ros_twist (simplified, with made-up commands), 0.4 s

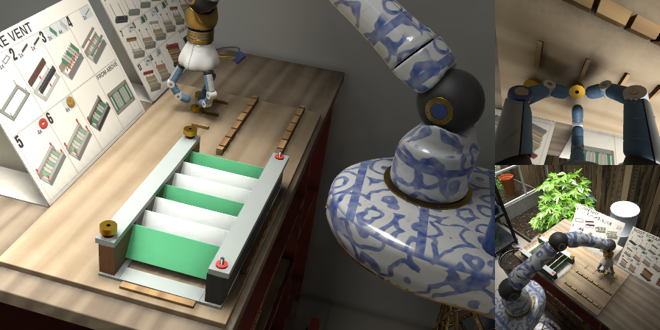R 588 -230 37, -1 1 -100, 18 98 1, 29, tips 0 -22 133, 19 11 132, -20 11 133. Camera 147 1092 707, 19 -84 -51, -96 -28 9

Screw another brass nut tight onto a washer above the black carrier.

twist: {linear: {x: 0.000, y: -0.002, z: -0.010}, angular: {x: 0.00, y: -0.01, z: 0.01}}
gripper: {position: 0.028}
thumb: {thumb_x: 0.000, thumb_y: 0.000, thumb_z: 0.000}
index: {index_x: 0.000, index_y: 0.000, index_z: 0.000}
middle: {middle_x: 0.000, middle_y: 0.000, middle_z: 0.000}
